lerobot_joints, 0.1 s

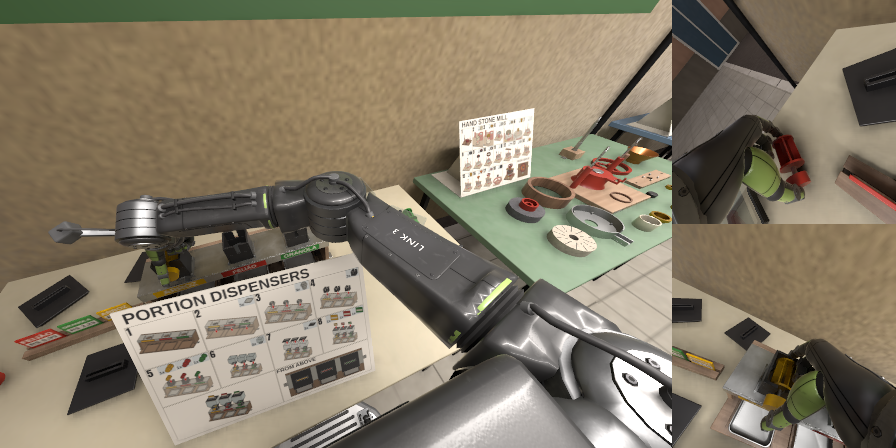R joints 88 -13 -93 64 57 -68 90, 526 222 179, -5 27 -96, 100 -1 -6, 65, tips 15 -8 124, 15 101 125, 6 43 74, -10 40 66, -21 40 59. L joints 59 66 -75 52 57 -55 66, 483 668 30, -4 -8 -100, -39 -92 8, 54, tips 15 0 125, 15 -94 125, 6 -43 68, -10 -41 60, -21 -40 54. Torso joints 400. Base. Head -21 45. Camera 99 -25 612, 66 -26 -70, -37 -93 0
{"right_j1.pos": 87.9, "right_j2.pos": -13.2, "right_j3.pos": -92.9, "right_j4.pos": 63.6, "right_j5.pos": 56.9, "right_j6.pos": -67.9, "right_j7.pos": 90.4, "right_grip.pos": 68, "right_thumb_x.pos": 15.0, "right_thumb_y.pos": -7.7, "right_thumb_z.pos": 124.1, "right_index_x.pos": 14.6, "right_index_y.pos": 101.1, "right_index_z.pos": 125.0, "right_middle_x.pos": 6.2, "right_middle_y.pos": 43.3, "right_middle_z.pos": 74.4, "right_ring_x.pos": -9.8, "right_ring_y.pos": 40.3, "right_ring_z.pos": 66.2, "right_little_x.pos": -21.2, "right_little_y.pos": 39.6, "right_little_z.pos": 59.1, "left_j1.pos": 59.3, "left_j2.pos": 65.7, "left_j3.pos": -75.2, "left_j4.pos": 52.3, "left_j5.pos": 57.3, "left_j6.pos": -55.1, "left_j7.pos": 66.2, "left_grip.pos": 56, "left_thumb_x.pos": 14.9, "left_thumb_y.pos": 0.1, "left_thumb_z.pos": 124.6, "left_index_x.pos": 15.2, "left_index_y.pos": -93.7, "left_index_z.pos": 125.4, "left_middle_x.pos": 6.1, "left_middle_y.pos": -43.4, "left_middle_z.pos": 67.9, "left_ring_x.pos": -9.7, "left_ring_y.pos": -40.6, "left_ring_z.pos": 59.7, "left_little_x.pos": -20.7, "left_little_y.pos": -39.8, "left_little_z.pos": 54.0, "t1.pos": 400.4, "forward.pos": 0.0, "left.pos": 0.0, "turn_left.pos": 0.0, "pan.pos": -21.5, "tilt.pos": 44.8}

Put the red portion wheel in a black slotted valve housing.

{"right_j1.pos": 89.1, "right_j2.pos": -12.9, "right_j3.pos": -91.6, "right_j4.pos": 64.1, "right_j5.pos": 57.8, "right_j6.pos": -69.2, "right_j7.pos": 89.7, "right_grip.pos": 68, "right_thumb_x.pos": 15.2, "right_thumb_y.pos": -7.8, "right_thumb_z.pos": 124.1, "right_index_x.pos": 14.6, "right_index_y.pos": 101.0, "right_index_z.pos": 125.0, "right_middle_x.pos": 6.0, "right_middle_y.pos": 44.4, "right_middle_z.pos": 74.6, "right_ring_x.pos": -9.8, "right_ring_y.pos": 40.4, "right_ring_z.pos": 66.2, "right_little_x.pos": -20.9, "right_little_y.pos": 39.6, "right_little_z.pos": 59.3, "left_j1.pos": 60.5, "left_j2.pos": 67.2, "left_j3.pos": -74.6, "left_j4.pos": 54.6, "left_j5.pos": 57.1, "left_j6.pos": -57.2, "left_j7.pos": 66.0, "left_grip.pos": 41, "left_thumb_x.pos": 15.1, "left_thumb_y.pos": -11.1, "left_thumb_z.pos": 125.5, "left_index_x.pos": 15.8, "left_index_y.pos": -82.1, "left_index_z.pos": 126.2, "left_middle_x.pos": 6.1, "left_middle_y.pos": -43.4, "left_middle_z.pos": 65.3, "left_ring_x.pos": -9.7, "left_ring_y.pos": -41.7, "left_ring_z.pos": 56.9, "left_little_x.pos": -20.7, "left_little_y.pos": -39.7, "left_little_z.pos": 52.5, "t1.pos": 400.4, "forward.pos": 0.0, "left.pos": 0.1, "turn_left.pos": 0.0, "pan.pos": -21.5, "tilt.pos": 44.8}
